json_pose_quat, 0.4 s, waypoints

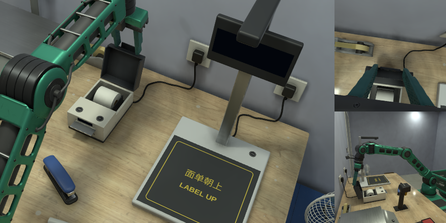R 1058 -22 179, 26 0 -96, 0 -100 0, 62. Camera 106 -470 1007, 66 20 -72, 40 -91 12
{"arm": {"position": [1.058, -0.022, 0.179], "rotation": [0.000, -0.991, 0.002, -0.133], "gripper": 0.062}}

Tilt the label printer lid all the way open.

{"arm": {"position": [1.038, -0.020, 0.222], "rotation": [0.000, -0.988, -0.002, -0.154], "gripper": 0.090}}
